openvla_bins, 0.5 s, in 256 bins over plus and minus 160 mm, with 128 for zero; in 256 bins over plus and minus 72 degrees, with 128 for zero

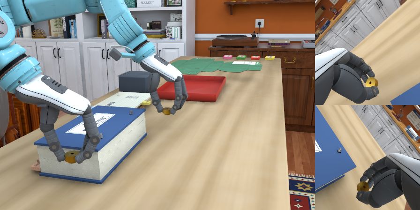R -144 81 559, 2 96 27, 100 -3 3, 17, tips 15 31 124, 25 63 125, 6 62 124. L 24 7 850, 3 96 28, -98 -4 22, 18, tips 16 -30 124, 24 -63 125, 6 -63 125. Base. Camera 309, -2 -96 -27

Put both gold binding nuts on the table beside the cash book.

127 172 135 129 157 136 5 128 128 128 128 128 128 128 128 128 131 159 138 128 134 130 8 127 128 128 128 129 127 128 128 128 128 128 128
